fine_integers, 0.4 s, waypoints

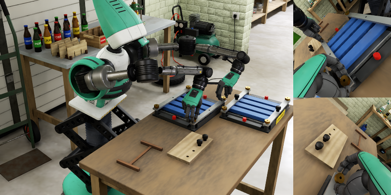R 516 -19 62, 0 0 -100, -16 -99 0, 28, tips 15 26 124, 24 68 125, 6 68 125, -10 42 58, -22 41 53. L 579 257 62, 0 0 -100, 42 91 0, 28, tips 16 -26 124, 25 -68 125, 7 -69 125, -10 -42 57, -22 -41 53. Base. Camera 995 -1469 940, -40 80 -45, 90 44 0
51594,-1908,6217,31304,-2502,21,2770,1517,2557,12423,2370,6835,12498,643,6818,12478,-1010,4232,5800,-2212,4069,5302,57935,25668,6247,-6833,-30649,-2,2774,1564,-2561,12436,2466,-6810,12506,666,-6861,12508,-1000,-4247,5726,-2201,-4085,5289,0,0,0

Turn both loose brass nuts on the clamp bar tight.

51594,-1908,6217,30457,7691,8,2960,1531,2554,12426,2369,6843,12497,640,6712,12482,-1010,4039,6422,-2223,4059,5731,57846,25847,6247,3375,-31249,-156,2903,1463,-2434,12436,2419,-6862,12505,669,-6918,12506,-998,-3952,6440,-2080,-3879,5768,13,11,2
